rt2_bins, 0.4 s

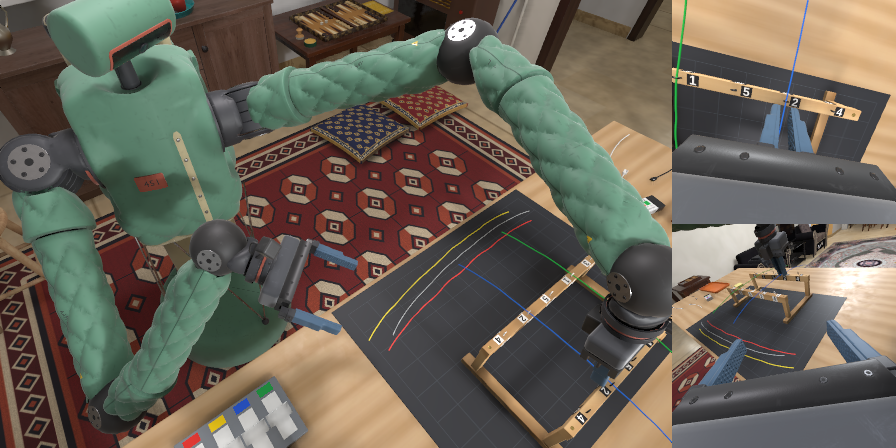R 679 198 1035, 62 72 -31, 75 -66 0, 110. L 959 507 979, 24 4 -97, 16 -99 0, 12. Camera 960 50 1586, -58 29 -76, 46 89 -1

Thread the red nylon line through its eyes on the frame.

0 128 128 128 128 128 128 0 99 128 154 143 122 85 227
